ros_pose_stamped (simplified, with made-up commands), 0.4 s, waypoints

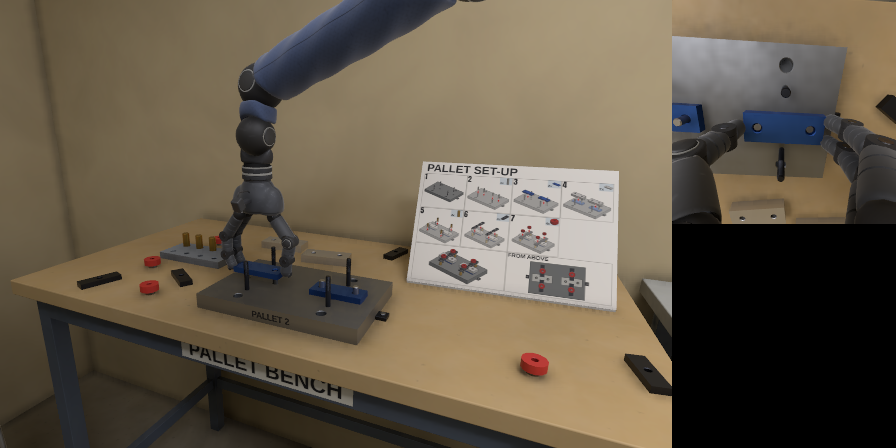R 612 -303 930, 0 0 -100, 30 95 0, 102, tips 0 -63 177, 15 62 178, -15 62 178. Base. Camera -187 -543 1239, 96 10 -26, 10 -99 1
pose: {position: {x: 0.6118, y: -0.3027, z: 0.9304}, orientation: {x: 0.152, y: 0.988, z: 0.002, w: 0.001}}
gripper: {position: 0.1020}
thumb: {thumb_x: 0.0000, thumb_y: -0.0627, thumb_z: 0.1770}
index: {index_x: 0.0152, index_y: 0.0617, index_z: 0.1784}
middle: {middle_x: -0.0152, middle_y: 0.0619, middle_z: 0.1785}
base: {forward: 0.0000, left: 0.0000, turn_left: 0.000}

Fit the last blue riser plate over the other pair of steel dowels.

pose: {position: {x: 0.6114, y: -0.3032, z: 0.9197}, orientation: {x: 0.152, y: 0.988, z: 0.002, w: 0.001}}
gripper: {position: 0.0873}
thumb: {thumb_x: 0.0000, thumb_y: -0.0416, thumb_z: 0.1760}
index: {index_x: 0.0152, index_y: 0.0446, index_z: 0.1783}
middle: {middle_x: -0.0152, middle_y: 0.0444, middle_z: 0.1784}
